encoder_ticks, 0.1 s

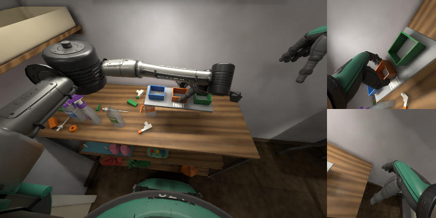R joints 72 79 -40 117 71 -89 42, 479 -352 356, 0 0 -100, 98 -18 0, 96, tips 15 -12 123, 21 106 124, 4 106 125, -13 107 122, -28 104 102. L joints 95 7 -94 99 43 -110 74, 480 -23 215, 10 49 -86, -99 4 -9, 46, tips 19 -15 125, 24 -77 125, 7 -76 126, -10 -43 56, -22 -42 51. Torso joints 258. Base. Camera 129 8 544, 62 8 -78, 11 -99 -1
2869,2943,1592,3374,2859,1038,2524,96,15,-12,123,21,106,124,4,106,125,-13,107,122,-28,104,102,3129,2127,974,3169,2534,799,2888,46,19,-15,125,24,-77,125,7,-76,126,-10,-43,56,-22,-42,51,258,0,0,2048

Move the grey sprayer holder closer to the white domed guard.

2871,2942,1593,3375,2859,1035,2525,96,15,-12,123,21,106,124,4,106,125,-13,107,122,-28,104,102,3079,2055,945,3098,2538,849,2960,31,17,-55,112,21,-56,120,6,-56,118,-11,-42,56,-21,-41,51,257,0,0,2048
